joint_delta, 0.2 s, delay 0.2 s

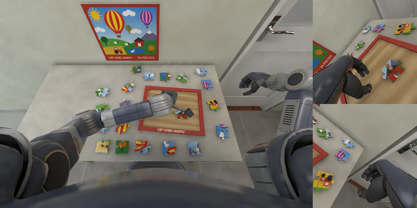R joints 86 42 -59 101 49 -83 -11, 442 -434 136, 0 0 -100, 100 0 0, 27, tips 15 26 124, 21 68 126, 4 68 125, -12 69 122, -28 70 109. L joints 13 38 -83 105 8 -85 57, 387 -74 70, 1 -2 -100, -93 38 -2, 26, tips 15 -27 124, 24 -67 125, 6 -67 125, -10 -41 65, -22 -40 58. Torso joints 594. Base. Head 0 62. Camera 97 -2 636, 47 0 -88, 0 -100 0

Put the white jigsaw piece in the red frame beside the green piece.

R500500500499500500499499t500500500i500500500m500500500r500500500l500501500 L843558389558725675186501t500500500i500500500m500500500r500501501l501502502 B500500500
